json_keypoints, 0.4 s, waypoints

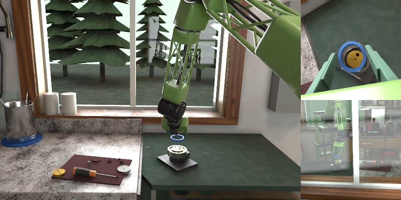R 907 -259 139, 41 -52 -75, -78 -62 0, 65. Base. Camera 69 490 581, 79 -56 -24, -57 -82 1
{"arm": {"points": [857.7, -196.6, 228.7, 940.8, -232.4, 139.1, 874.0, -285.3, 138.8]}, "base": [0.0, 0.0, 0.000]}

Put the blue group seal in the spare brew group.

{"arm": {"points": [855.5, -199.6, 209.6, 938.1, -236.3, 120.0, 871.2, -288.4, 119.8]}, "base": [0.1, 0.1, 0.000]}
